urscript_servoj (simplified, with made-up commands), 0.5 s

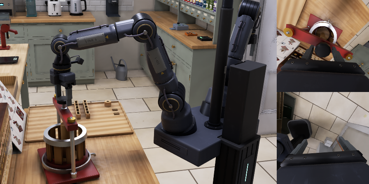R joints 51 -5 -13 90 -10 76 -63, 182 -567 1166, 0 0 -100, 0 -100 0, 110. L joints 37 9 -19 77 -9 79 -145, 276 595 1157, -1 0 -100, -100 0 1, 63. Torso joints 589. Base. Camera -883 1290 1704, 68 -64 -36, -68 -73 3
right: servoj([0.8849, -0.0795, -0.2236, 1.5749, -0.1757, 1.3326, -1.0956])
right: rq_move(0)
left: servoj([0.6485, 0.1543, -0.3318, 1.3389, -0.1502, 1.3727, -2.5285])
left: rq_move(109)
set_torso([0.589])
set_base([0.000, 0.000, 0.0000])

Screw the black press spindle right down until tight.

left: servoj([0.5660, 0.1578, -0.4276, 1.3416, -0.1340, 1.3670, -1.4131])
